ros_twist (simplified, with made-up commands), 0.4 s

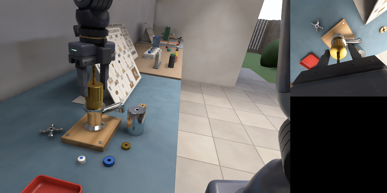R 444 -271 1004, 0 0 -100, -57 -82 0, 60. Camera 353 172 1194, -10 -90 -42, -99 6 11

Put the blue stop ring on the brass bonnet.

twist: {linear: {x: 0.002, y: -0.001, z: 0.132}, angular: {x: 0.00, y: 0.00, z: 0.00}}
gripper: {position: 0.060}
